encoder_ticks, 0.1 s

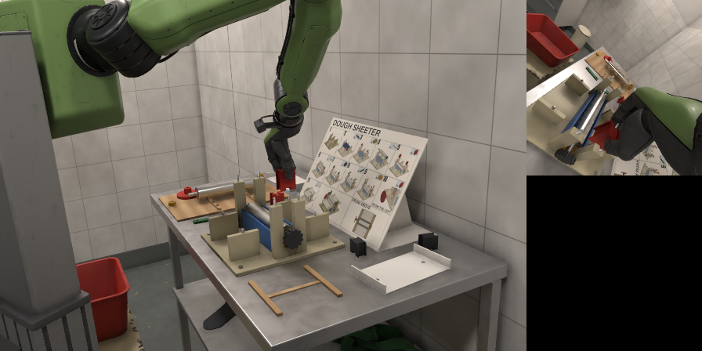R joints -44 118 129 -9 64, 404 -255 222, 20 -10 -97, 49 87 1, 18, tips 14 30 124, 21 63 125, 3 64 125, -13 59 122. Torso joints 857. Base. Camera -471 -867 533, 76 59 -28, 60 -80 -6
1547,3388,3514,1948,2774,18,14,30,124,21,63,125,3,64,125,-13,59,122,857,0,0,2048

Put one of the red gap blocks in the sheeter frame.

1546,3387,3513,1948,2773,4,16,46,120,20,52,121,4,58,123,-13,60,122,845,0,0,2048
